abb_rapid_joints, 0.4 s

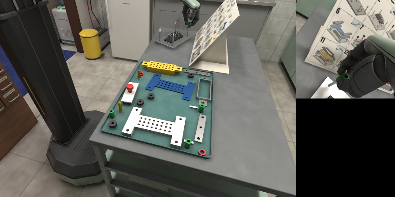R joints -55 40 59 -35 -83 64, 566 512 982, 1 -3 -100, 98 -18 2, 7, tips 20 42 148, 31 67 150, 8 69 150, -13 52 68. Torso joints 768. Camera 703 -604 1370, -24 70 -68, 94 34 1
MoveAbsJ [-55.4,39.9,58.9,-34.8,-83.5,64.5], vmax, fine, tool0;
g_MoveTo 7.1;
Set_thumb [20.0,42.0,148.3];
Set_index [30.6,67.2,149.8];
Set_middle [8.0,69.1,149.6];
Set_ring [-13.4,52.0,67.7];
Set_torso [768.2];

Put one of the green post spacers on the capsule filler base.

MoveAbsJ [-55.4,39.8,51.5,-35.6,-77.3,68.9], vmax, fine, tool0;
g_MoveTo 0.0;
Set_thumb [20.9,51.1,145.5];
Set_index [30.0,63.3,148.6];
Set_middle [7.8,64.1,147.6];
Set_ring [-13.4,51.4,67.7];
